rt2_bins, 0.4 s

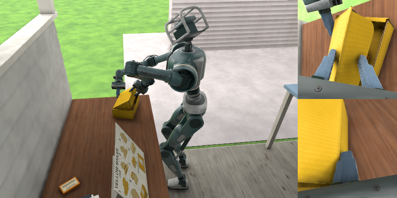R 551 -34 849, -9 82 -56, 99 12 1, 0. L 410 8 924, 65 -25 -72, -74 0 -67, 43. Base. Camera 80 1438 1839, 12 -82 -56, -99 -14 0

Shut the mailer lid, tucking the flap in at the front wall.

0 128 128 128 128 128 128 253 127 128 121 127 121 128 156 128 128 128
